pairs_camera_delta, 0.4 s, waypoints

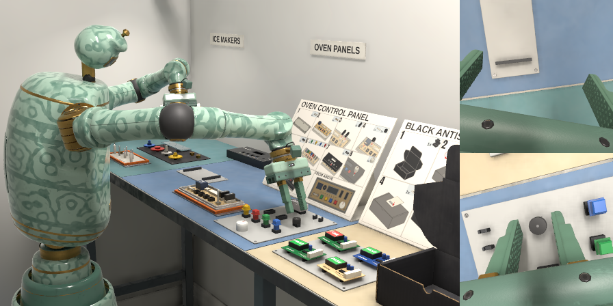R 170 139 1584, 23 97 -13, -85 13 -51, 33. L -163 -83 2105, 10 98 -18, -97 6 -23, 110. Base. Camera 556, 0 -97 -23

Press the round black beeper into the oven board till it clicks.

R: position x=+1 y=+10 z=+3 rotation rx=+0.0 ry=+0.0 rz=-0.1 | L: position x=+0 y=+0 z=+0 | base forward=+0 left=+0 turn_left=+0.0
